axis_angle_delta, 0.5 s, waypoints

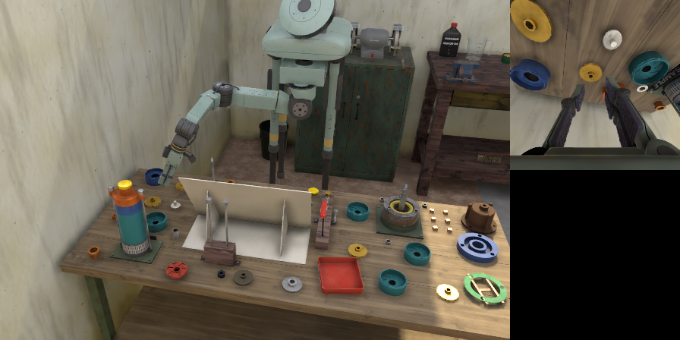R 700 -490 130, 14 -41 -90, 95 32 0, 35. Base. Camera 2135 210 1142, -83 -18 -53, -21 98 0

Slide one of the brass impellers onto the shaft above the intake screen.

position: 0.9 -6.5 -7.3; rotation: -0.51 -0.17 -0.84 4.4
base: 0.0 0.0 0.0
